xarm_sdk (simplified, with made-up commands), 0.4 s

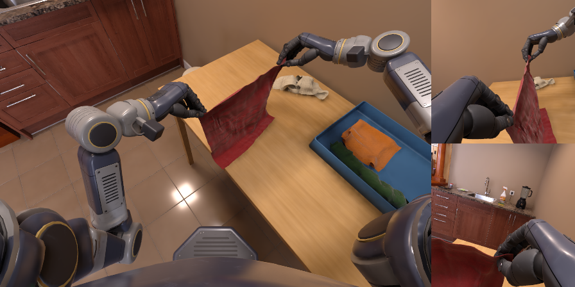R 599 -205 1142, 11 61 -79, 75 47 46, 0, tips 14 48 121, 22 55 125, 4 54 125, -13 49 121, -27 51 109. L 412 40 1142, 19 -56 -81, -85 31 -42, 0, tips 18 -44 125, 22 -53 126, 5 -43 124, -13 -47 122, -28 -49 110. Base. Head 0 60. Camera 100 -1 1521, 50 0 -87, 0 -100 0
right.set_servo_cartesian([598.7, -204.9, 1141.6, 149.4, -24.1, 135.4])
right.set_gripper_position(0)
right.move_thumb(13.6, 47.7, 121.2)
right.move_index(21.6, 54.8, 125.3)
right.move_middle(4.0, 54.4, 124.8)
right.move_ring(-12.7, 48.7, 121.3)
right.move_little(-27.2, 50.8, 109.2)
left.set_servo_cartesian([411.7, 40.2, 1142.3, -152.5, -24.4, -122.4])
left.set_gripper_position(0)
left.move_thumb(17.9, -43.9, 124.6)
left.move_index(22.0, -52.6, 126.3)
left.move_middle(4.9, -42.9, 123.7)
left.move_ring(-12.7, -47.1, 121.6)
left.move_little(-27.9, -49.2, 109.6)
base.move(0.0, 0.0, 0.0)
head.move(0.0, 59.9)

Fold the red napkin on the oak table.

right.set_servo_cartesian([628.1, -181.8, 1119.0, 148.6, -22.8, 132.8])
right.move_thumb(18.0, 64.9, 112.4)
right.move_index(19.9, 39.6, 118.6)
right.move_middle(4.3, 48.4, 121.8)
right.move_ring(-12.7, 48.6, 121.3)
right.move_little(-27.2, 50.7, 109.2)
left.set_servo_cartesian([440.9, 63.6, 1120.3, -152.8, -23.5, -119.5])
left.move_thumb(18.7, -72.4, 110.5)
left.move_index(19.6, -33.2, 117.9)
left.move_middle(4.6, -38.8, 121.1)
left.move_ring(-12.7, -47.9, 121.6)
left.move_little(-27.8, -49.7, 109.6)
